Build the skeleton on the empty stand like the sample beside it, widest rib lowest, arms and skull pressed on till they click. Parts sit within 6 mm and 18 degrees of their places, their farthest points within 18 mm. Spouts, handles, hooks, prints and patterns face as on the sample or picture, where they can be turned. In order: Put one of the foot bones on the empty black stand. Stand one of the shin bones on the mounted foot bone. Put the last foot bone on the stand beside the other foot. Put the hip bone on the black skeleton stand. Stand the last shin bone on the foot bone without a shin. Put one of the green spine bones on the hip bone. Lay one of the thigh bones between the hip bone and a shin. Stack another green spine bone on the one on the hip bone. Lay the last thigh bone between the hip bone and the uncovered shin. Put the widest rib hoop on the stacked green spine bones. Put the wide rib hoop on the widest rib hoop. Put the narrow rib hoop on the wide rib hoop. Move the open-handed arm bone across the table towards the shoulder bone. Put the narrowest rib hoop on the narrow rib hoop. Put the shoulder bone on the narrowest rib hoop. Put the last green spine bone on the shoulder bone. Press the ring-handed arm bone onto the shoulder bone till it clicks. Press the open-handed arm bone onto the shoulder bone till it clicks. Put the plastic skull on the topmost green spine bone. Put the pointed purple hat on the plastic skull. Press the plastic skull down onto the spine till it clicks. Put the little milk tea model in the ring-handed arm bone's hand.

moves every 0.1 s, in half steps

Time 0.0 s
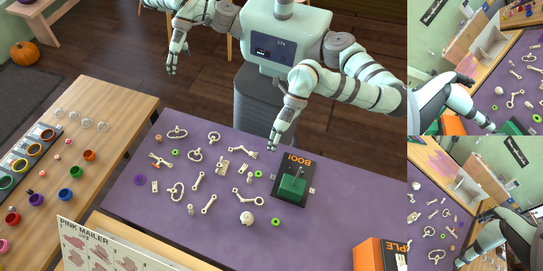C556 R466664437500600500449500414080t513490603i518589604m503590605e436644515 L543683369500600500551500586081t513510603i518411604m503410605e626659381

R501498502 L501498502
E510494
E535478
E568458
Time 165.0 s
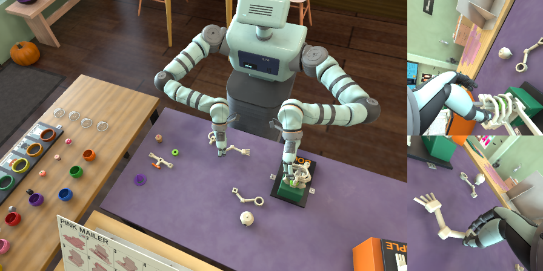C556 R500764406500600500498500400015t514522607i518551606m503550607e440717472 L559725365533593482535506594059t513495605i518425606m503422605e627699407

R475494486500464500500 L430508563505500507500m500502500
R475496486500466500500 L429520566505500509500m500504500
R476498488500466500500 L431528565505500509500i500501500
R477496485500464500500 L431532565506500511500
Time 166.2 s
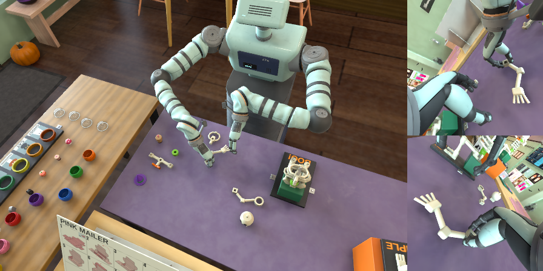C556 R485766395501600500560499420015t514522607i518551606m503550607e435719478 L514747405511599493533503595058t513496604i518426605m503425605e587706403

R497504499 L434536562506500511500e432538519
L435538561504500511500e434544523
L437538560504500511500e437542526
L442538556504500509500e442540528
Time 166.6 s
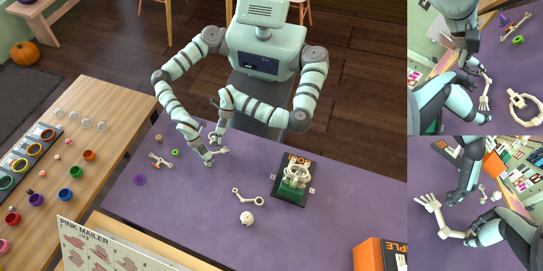C556 R484767395501600500561499421015t514522607i518551606m503550607e435720478 L499756418503600497532501595058t513496604i518426605m503425605e572713408

L450534549503500507500
L463526538
L476520526
L488512513
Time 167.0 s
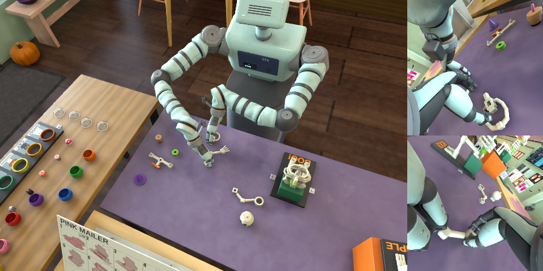C556 R484767395501600500561499421015t514522607i518551606m503550607e435720478 L490763426501600499532501595058t513496604i518426605m503426605e563718413

L498504505501500502500
hold
hold
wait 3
L504496500
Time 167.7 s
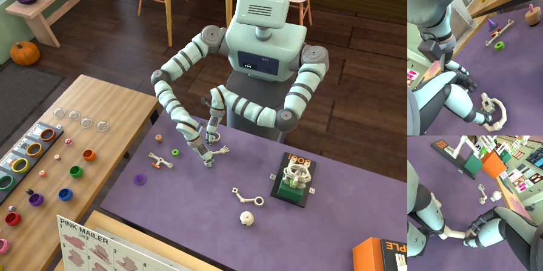C556 R484767395501600500561499421015t514522607i518551606m503550607e435720478 L489764427500600499532501595058t513496604i518426605m503426605e562719414

R504496500 L506498500
hold
L503496501
hold
hold
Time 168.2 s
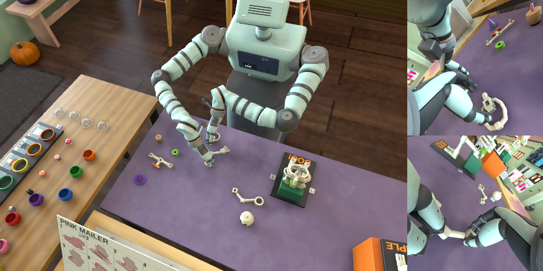C556 R484767395501600500561499421015t514522607i518551606m503550607e436720478 L490764426500600499532501595058t513496604i518426605m503426605e563719413

R506498498501490497500 L503512501t500494500i500505500m500505500
R507502497502484493500 L503524501
R506502498502490495500 L503524501i500505500m500505500
R502502499 L503518501t500494500i500503500m500502500
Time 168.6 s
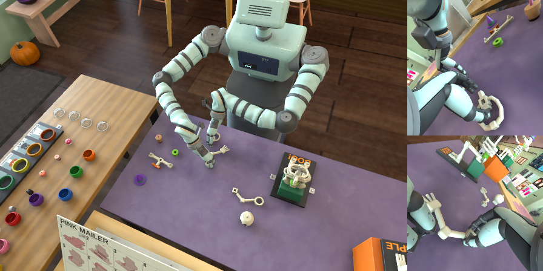C556 R485768394504600501567498425015t514522607i518551606m503550607e437722477 L490769426500600499532501595048t513491604i518430605m503430605e563722414

R503502501 L503510501t500499500i500501500m500501500
R503504503 L503504503501500502500
R501504502
R501506502
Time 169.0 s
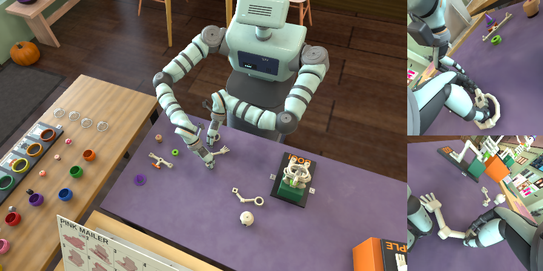C556 R485769394504600501567498426015t514522607i518551606m503550607e437722477 L490771427499600499532501595046t513490604i518432605m503431605e564724414

R503506501
R503504501
hold
hold
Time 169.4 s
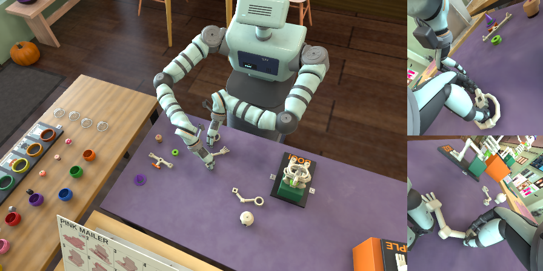C556 R485770394504600501567498425015t514522607i518551606m503550607e437723477 L490771427499600499532501595046t513490604i518432605m503431605e564723414

hold
Lt501493500i500507500m500498500
hold
Li500507500
Lt501491500i500508500
Lt502487500
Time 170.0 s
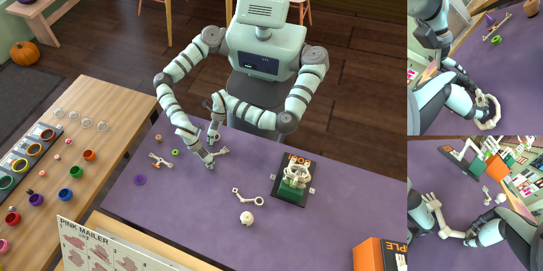C556 R485770394504600501567498425015t514522607i518551606m503550607e437723477 L490771427499600499532501595042t513487605i518435606m503429605e564723414

hold
Lt501489499
hold
Li499510498
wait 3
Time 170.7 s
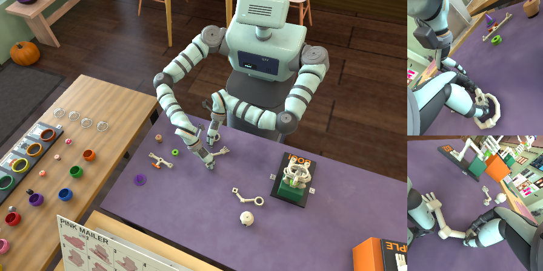C556 R485770394504600501567498425015t514522607i518551606m503550607e438723476 L490771427499600499532501595041t513485605i518434606m503429605e564723414

R501498502t499506499i500497499m500496498 L507484497
R501498504t500502500i500499500m500499500 L514470491
R501498504t500499500i500501500m500501500 L523458483
R501496504t500499500i500501500m500501500 L536448471
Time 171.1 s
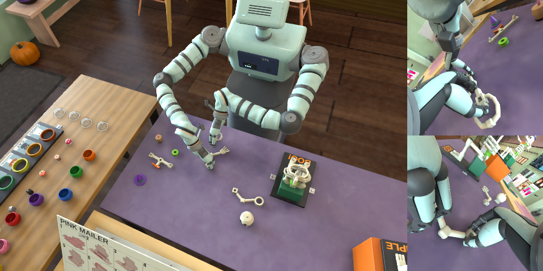C556 R485770394504600501567498425018t514521607i518552607m502551607e437723477 L493764423499600499532501595041t513485605i518434606m503429605e566720412

R499484503t500498500i500502500m500502500 L549442460
R494470502t500498500i500503500m500503500 L557438453
R484460502498510501500t500496499i500505499m500505499 L561438451e569474474
R472456504498520501500t499495498i500508499m501509499 L564442448
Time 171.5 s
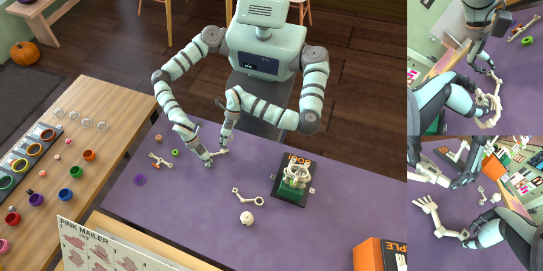C556 R482764395504600500563498422025t514518606i518556606m502555606e435720478 L506751412499600499532501595041t513485605i518434606m503429605e580712405

R460462507500526500500t499492498i499512499m501512499 L565444445
R453472505500532500500t499489498i499514499m501515499 L563444446
R450482504501534502500t500487499i500515500m500515499 L563444446
R453488505501534502500t500490500i500510500 L565444445
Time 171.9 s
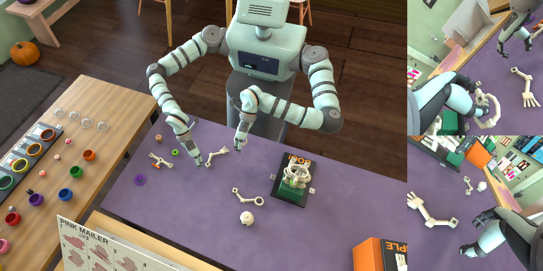C556 R471759395503600500542499409054t513506604i518573605m503573605e431715483 L520739400499600499532501595041t513485605i518434606m503429605e597706402

R457492506500534500500e487482516 L565446447e571488501
R459496505500534500500t500498500 L565446445e566492505
R459496505501534502500 L565446445e563490508
R459498505499534503500 L563444446
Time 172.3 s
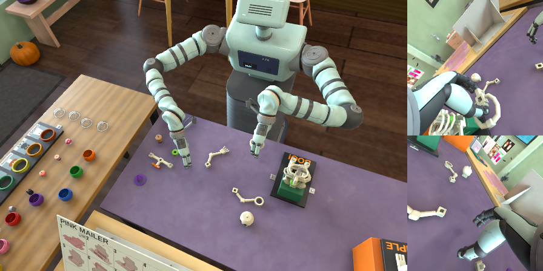C556 R462759396503600499517499401061t513502605i518576605m503576605e428711487 L534728387499600500532501595041t513485605i518434606m503429605e613703403

R460500507499534503500 L563446446
R460500507501534502500 L565446445
R459500505501534502500 L565446445
R458502503501534502500 L565448445
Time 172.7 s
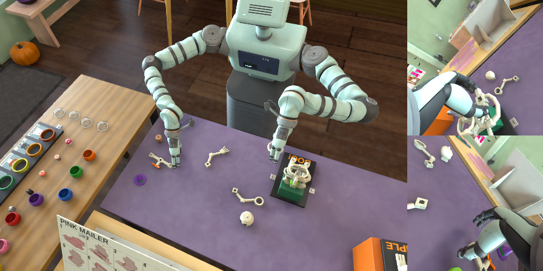C556 R453760397502600499494499400061t513502605i518576605m503576605e426710490 L546718376499600500532501595041t513485605i518434606m503429605e625698406

R457502506501534502500 L567452445
R455502506501534502500 L567456445e528500511
R453502505500534500500 L562468449e523510509
R451504506500532500500 L555482453
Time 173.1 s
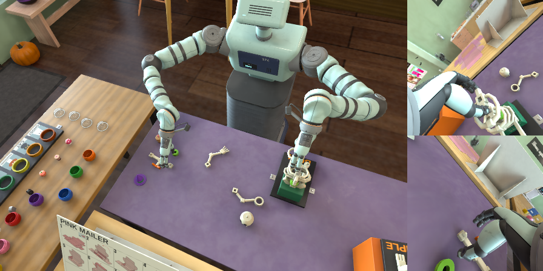C556 R443761398501600499468499405061t513502605i518576605m503576605e425709491 L561709364499600500532501595041t513485605i518434606m503429605e632697409

R451506506501530502500 L538500466497500499500
R451506506501526502500 L523516483
R457506506501520502500 L511516494
R467508504501512502500 L503506501
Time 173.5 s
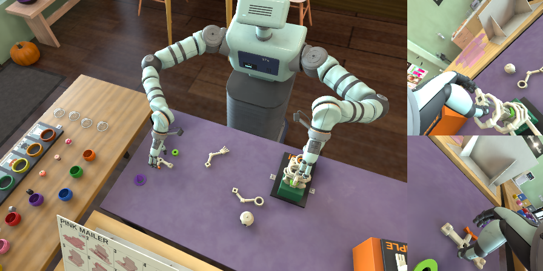C556 R432763398500600500450500413061t513502605i518576605m503576605e425710492 L567711358499600499532501595041t513485605i518434606m503429605e636700411

R480506503500506500500
R493502503
L501496502
hold
hold
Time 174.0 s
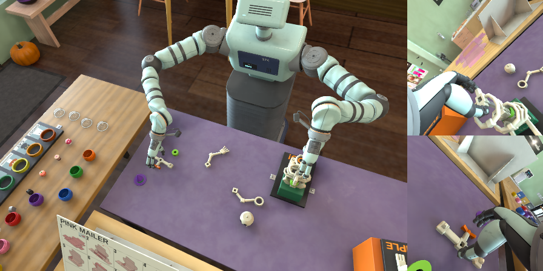C556 R430764398500600500448500415061t513502605i518576605m503576605e425710492 L567712358499600499532501595041t513485605i518434606m503429605e636700411

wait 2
L499498503
L497498503
L500496504
hold
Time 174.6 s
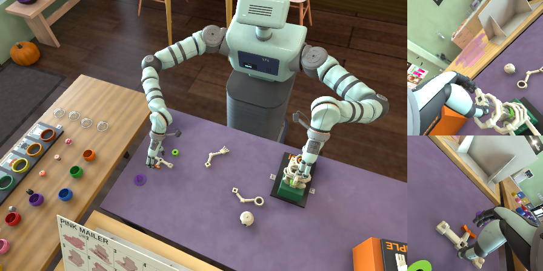C556 R430764398500600500448500415061t513502605i518576605m503576605e425711492 L566712359500600499532501595041t513485605i518434606m503429605e636700410

hold
hold
R500512504t500505500i500495500m500495500 L501500504503498501500
R498526505 L502502506504496500500
R499524503t500505500i500495500 L502502506
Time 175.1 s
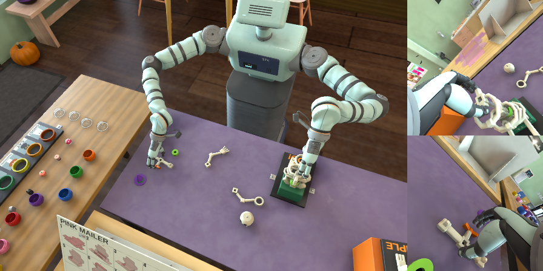C556 R429767399500600500448500415054t513506605i518572605m503572605e425712492 L567712359499600500531500595041t513485605i518434606m503429605e636700411

R501516502t500503500i500498500m500499500 L501502504
R501510504t500509500i500494500m500497500 L501504504
R501506502t500502500i500498500m500499500 L501506504
Rt500499500i500501500 L501506502
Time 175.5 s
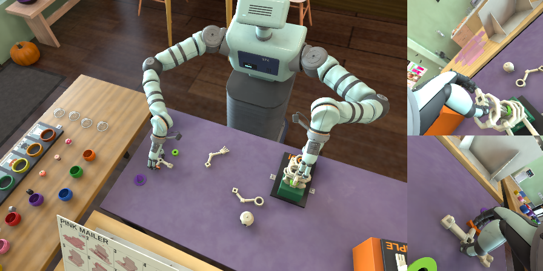C556 R429771399500600500448500415046t513510605i518569605m503570605e425714492 L567714359499600501530500595041t513485605i518434606m503429605e636700411

L499508503
L499512503
L501518502
L501528502
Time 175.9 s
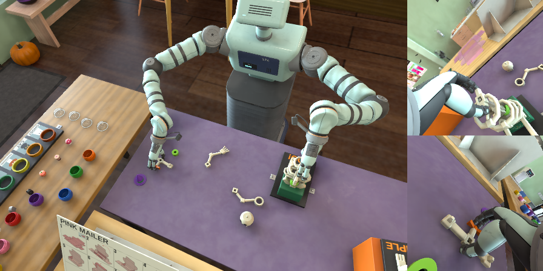C556 R429771399500600500448500415049t513509605i518570605m503570605e426714492 L567718359499600501530499595041t513485605i518434606m503429605e637702411

L501536502
L501534502
L501526502
L501516504
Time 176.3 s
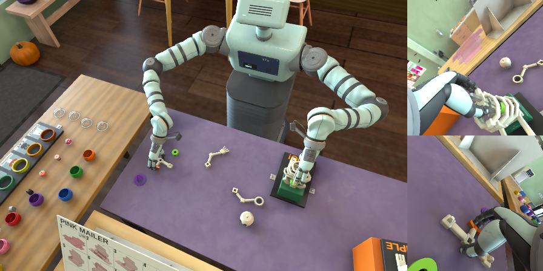C556 R429771399500600500448500415049t513509605i518570605m503570605e426714492 L567725359499600501530499595041t513485605i518434606m503429605e638705412

L501508504
R501496504
L499498503
hold
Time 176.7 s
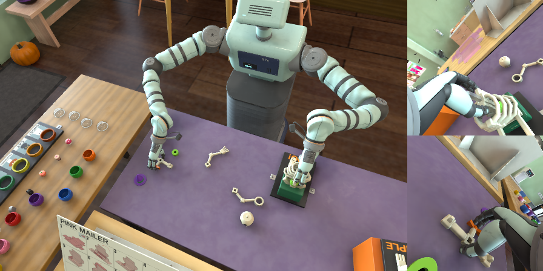C556 R429771399500600500448500415049t513509605i518570605m503570605e425714492 L567727359499600501530499595041t513485605i518434606m503429605e639706412

hold
Rt501507500i500494500m500494500
Rt501508500i500492500m500493500
Rt501509500i500492500m500493500
Rt501514499i500491499m501493500
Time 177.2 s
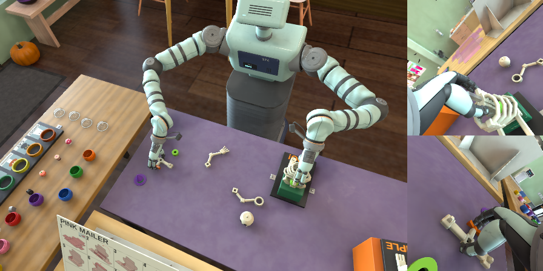C556 R429771399500600500448500415044t514510605i518566606m503566606e425714492 L567727359499600501530499595041t513485605i518434606m503429605e638706412

Ri500490499m501493500
hold
L501498502
hold
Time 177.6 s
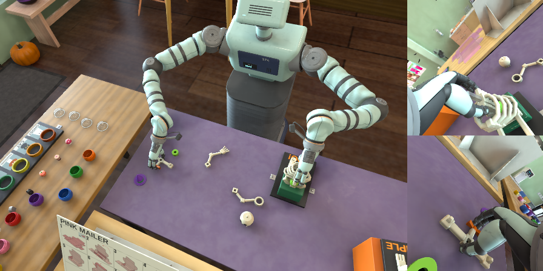C556 R429771399500600500448500415043t514510605i519566606m504566606e425714492 L567727359499600501530499595041t513485605i518434606m503429605e639706412

R501498502
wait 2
R503484503 Lt501495499i500505499
R507470506500498500500 Lt500499500i500501500
R514460514500490500500 L500496500t500501500i500499500m500499500
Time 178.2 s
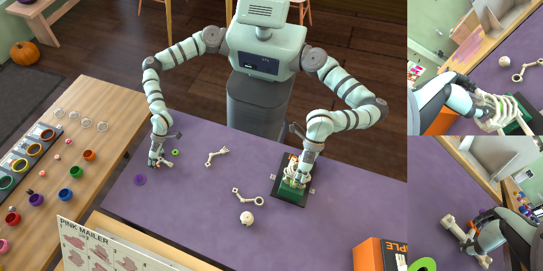C556 R430768399500600500448500414043t514510605i519566606m504566607e425712492 L567727359499600501530499595042t513486605i518433606m503429605e639706412

R523458521500480500500 L500492500t500502500i500498500m500498500
R529464525500472500500 L501480502t500502500i500498500m500497500
R532474528500466500500e490482523 L504468500500502500500t500502500i500497500m500496500
R533482530502464499500 L515458494500512500500t500507499i500496500m500495500
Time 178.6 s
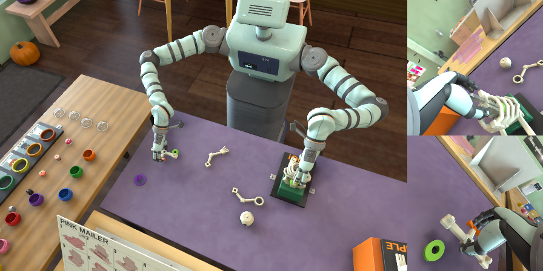C556 R435761403500600499463499407043t514510605i519566606m504566607e422708498 L567725359499600501531499595046t513488605i518431606m503427605e638705412

R532488528502464499500 L527458487498524501500t500506499m500498500
R532492527500464500500 L538480481498530501500t500504499m500501500
R532494527500466500500 L543504479500534500500t500501500m500503500
R529496525501466497500 L542518480499536498500m500504500
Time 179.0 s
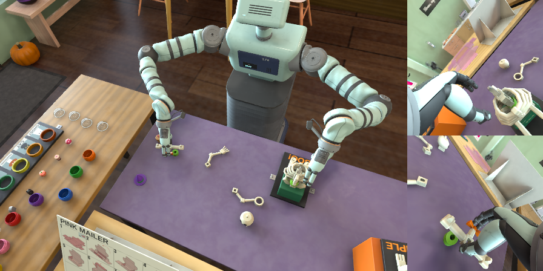C556 R443760410499600500493500400043t514510605i519566606m504566607e420706503 L574720355499600501551500586055t513494604i518428606m503425605e642705414

R528496523501464497500 L537524479499538498500
R526498524500464500500 L534528483500538500500
R526500524500466500500 L533530485498536501500
R528498523499466498500 L529534487497534499500e493536498
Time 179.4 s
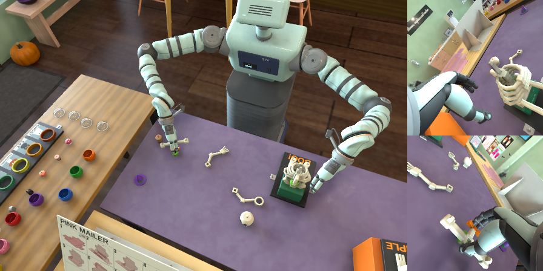C556 R449760415500600500520500402043t514510605i519566606m504566607e419706507 L582726350499600501573500568053t513494605i518428606m503428605e645710416

R526498524500464500500 L525536488497530499500
R526502524502464499500 L516534492499522498500
R526502524502464499500 L509530496500516500500
R526500524500464500500 L504518500500510500500
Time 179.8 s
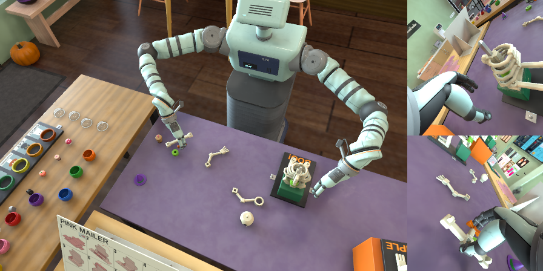C556 R455760420500600500546500411043t514510605i519566606m504566607e419707509 L586734348499600500584500554053t513494605i518428606m503428605e644716416

R526500524500466500500 L501506504
R526502524500466500500
R529502525502464499500 L501498502
R530502527501464497500
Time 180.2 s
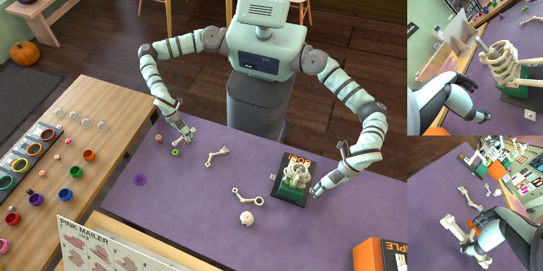C556 R460761424500600500565500424043t514510605i519566606m504566607e419709509 L586736348500600500585500552053t513494605i518428606m503428605e643717416

R530504527499464498500
R532504528500464500500
R535504530500466500500
R535506530500470500500
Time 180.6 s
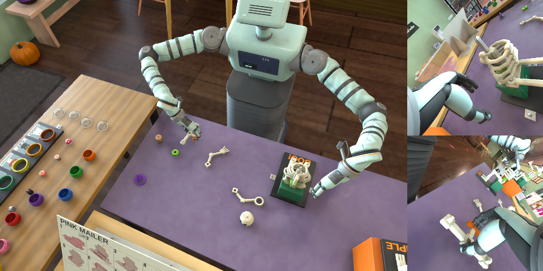C556 R467763430500600500584500445043t514510605i519566606m504566607e419712508 L586736348500600500585500552053t513494605i518428606m503428605e643717416

R532508528502472499500e504506488
R529510525502480499500
R523510521500488500500
R514508514500494500500
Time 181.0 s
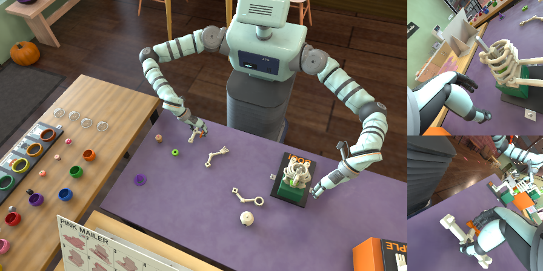C556 R474766436500600500593500462043t514510605i519566606m504566607e420713508 L586736348500600500585500552053t513494605i518428606m503428605e643717416

R504504505
hold
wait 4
R499498503
hold
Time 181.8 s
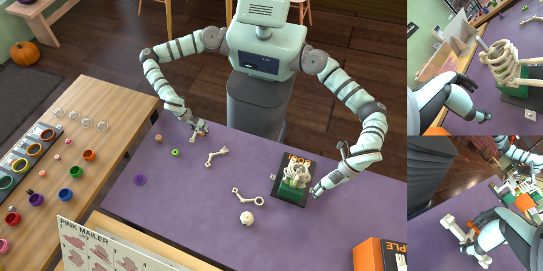C556 R475767437500600500593500463043t514510605i519566606m504566607e420713507 L586736348500600500585500552053t513494605i518428606m503428605e643717416

hold
R501500504494496502500
R502502506489494504500
R501504504
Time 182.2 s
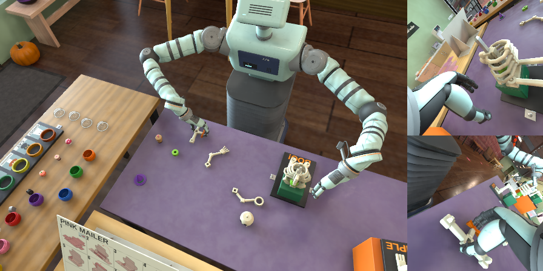C556 R475768437499600496594500465043t514510605i519566606m504566607e420714509 L586736348500600500585500552053t513494605i518428606m503428605e643717416

R501504502
R501504502
R501504502
R501504502
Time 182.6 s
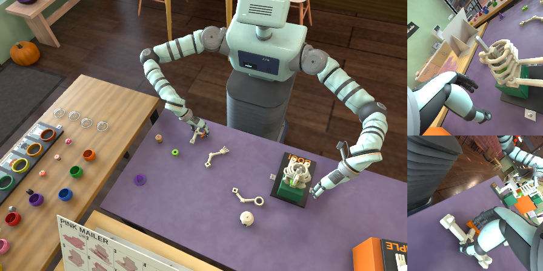C556 R475769437499600496594500465043t514510605i519566606m504566607e420715509 L586736348500600500585500552053t513494605i518428606m503428605e643717416

R501504502
R499504503
R499504503
hold
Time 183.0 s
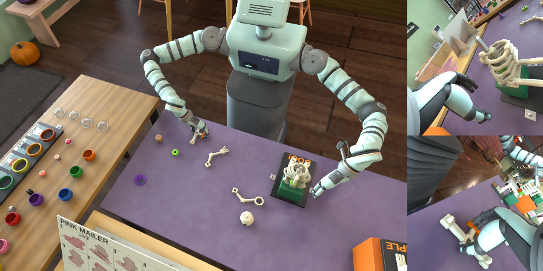C556 R475771437499600496594500465043t514510605i519566606m504566606e420716509 L586736348500600500585500552053t513494605i518428606m503428605e643717416

R501498502
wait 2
Rt500507500i500496500m500497500 L500476504500502500500t500504500i500496500m500496500
Rt499500500i500500501m500500501 L498454505500504500500
Rt500499500i500501500m500501500 L494434507500506500500
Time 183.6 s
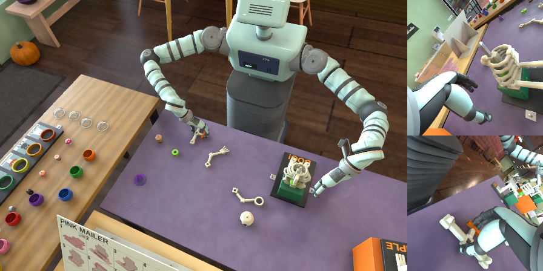C556 R475771437499600496594500465044t514509605i519566606m503566607e420716509 L586733348500600500586500551057t513495605i518426606m503426605e643715415

R501498502t500499500i500502500m500502500 L489420511500508500500
R498486501t500499500i500503500m500503500 L476414522500510500500
R497470499t500498500i500503500m500504500 L462418534500512500500
R494462496503510501500t500495500i499506499m500508499 L445438547498514501500
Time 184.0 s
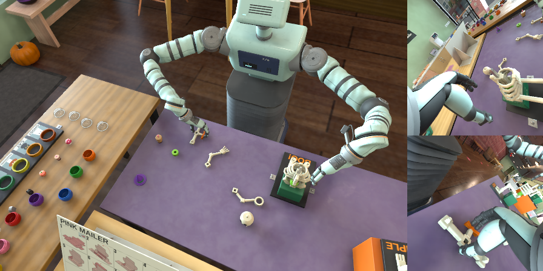C556 R475769436499600496594500465048t514507605i519569606m503568607e420714508 L582716351500600500589500545061t513498605i518424606m503424605e639706412

R488462492506520498500t500497499m500506498 L432462558498514501500
R484466485507526495500t499500499m500503499 L427488562500516500500
R478472481507530495500 L424510563503518501500
R475478480509532495500 L425526563503518501500
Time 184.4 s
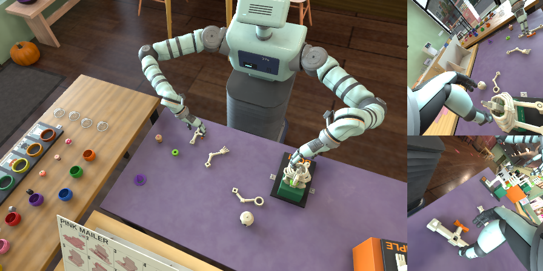C556 R471761433501600501586500448056t513505604i518574605m503574605e419710509 L565711365500600500594500533061t513498605i518424606m503424605e635705410

R475484480509532495500m500499500 L427534562501518502500e472536487
R477490479507532495500i500499500 L428538559500518500500
R477494479506534493500 L428538559500518500500
R478496481505534492500 L428538559501520502500
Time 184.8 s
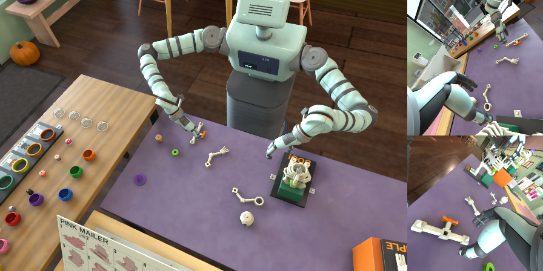C556 R466759428507600506570500428055t513506604i518573605m503573605e419708509 L549720378501600499598499520061t513498605i518424606m503424605e629711408

R477498483506532493500 L431538561501520502500
R478498483506532493500 L431538561501520502500
R478498481505532492500 L428538559500520500500e443538490
R478500481505532490500 L428538559500520500500e437540492
